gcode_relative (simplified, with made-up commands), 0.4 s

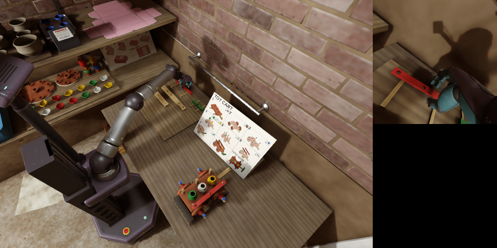R 788 276 849, 0 0 -100, 100 0 0, 34, tips 15 22 124, 24 71 125, 6 71 126, -10 40 66, -21 39 60. Base. Camera 169 -610 1865, 34 48 -81, 81 -58 -1

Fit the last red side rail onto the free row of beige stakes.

G91 G1 X2.1 Y0.9 Z-17.4 A0.2 B0.0 C1.3 S33.7
